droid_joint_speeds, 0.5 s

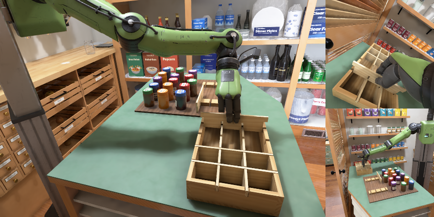R joints 33 49 38 -95 111, 348 -700 986, -1 -10 -99, -83 -55 6, 0, tips 15 39 124, 25 53 126, 6 53 125, -10 41 58. Torso joints 849. Base. Camera -105 -985 1293, 52 72 -46, 78 -62 -8

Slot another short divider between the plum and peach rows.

[0.00, -0.01, -0.02, 0.02, 0.01, 1.00, 0.000, 0.000, 0.000, 0.000, 0.000, 0.000, 0.000, 0.000, 0.000, 0.000, 0.000, 0.000, -0.009, 0.000, 0.000, 0.000]
